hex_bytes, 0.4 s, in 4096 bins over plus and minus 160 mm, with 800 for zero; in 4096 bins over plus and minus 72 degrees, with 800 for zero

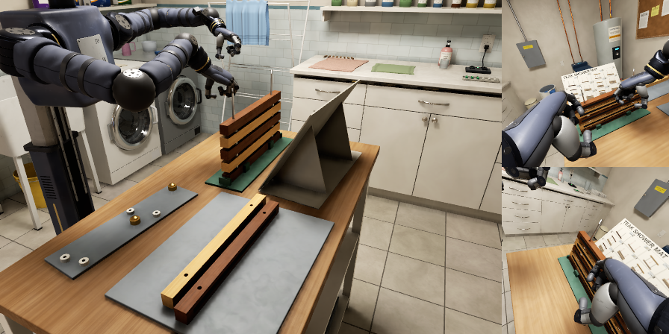R -103 344 1174, -3 97 22, 98 -1 21, 20, tips 16 23 106, 17 72 107, 6 44 74, -10 40 66, -22 39 59. L -90 246 1365, -4 85 -52, -84 26 48, 18, tips 16 -23 106, 17 -71 108, 7 -43 74, -10 -40 66, -21 -40 59. Base. Camera 550, -1 46 89, 100 1 0

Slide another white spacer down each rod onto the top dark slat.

80B7EC84480F8107E4E037FF80B8087FB7E780F80D7FA80780F8048038097FD802800800800800800800CE2800800800800800800800800800800800800800800800800800800
